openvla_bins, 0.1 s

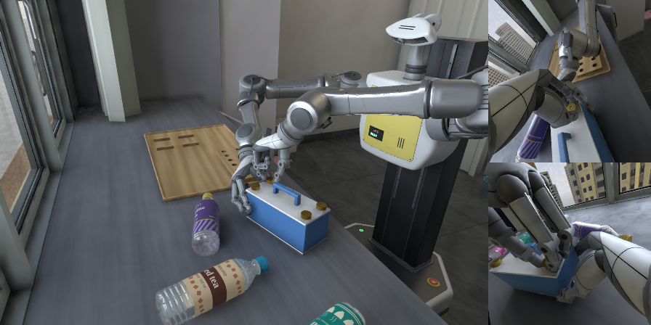R 49 106 889, 53 79 -31, -76 28 -58, 85, tips 10 0 134, 26 105 137, 8 98 136, -11 46 60. L 73 38 875, -1 90 43, 70 31 -64, 14, tips 16 -35 134, 25 -65 136, 6 -66 135, -11 -44 65. Base. Camera 521, 0 -90 -43

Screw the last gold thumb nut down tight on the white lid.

128 128 128 128 128 128 173 128 128 128 128 128 128 128 128 128 128 128 128 127 128 128 128 156 141 0 128 128 128 128 128 128 128 128 128 128 128 127 128 128 128
